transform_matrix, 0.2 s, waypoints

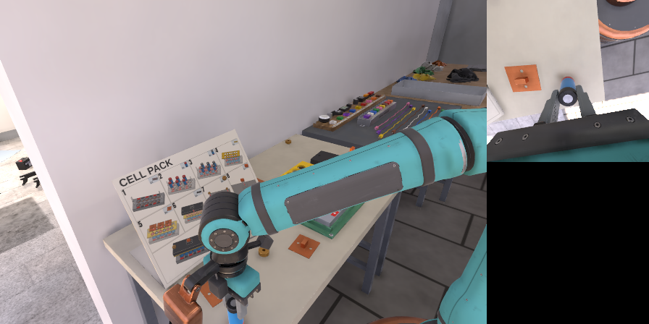R 429 345 65, 0 -1 -100, -100 1 0, 31. Base. Camera 135 597 605, 62 -64 -46, -73 -68 -5
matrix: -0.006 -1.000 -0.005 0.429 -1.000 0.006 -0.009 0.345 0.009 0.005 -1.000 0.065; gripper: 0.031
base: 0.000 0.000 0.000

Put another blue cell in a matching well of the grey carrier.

matrix: -0.006 -1.000 -0.004 0.430 -1.000 0.006 -0.007 0.332 0.007 0.004 -1.000 0.113; gripper: 0.021
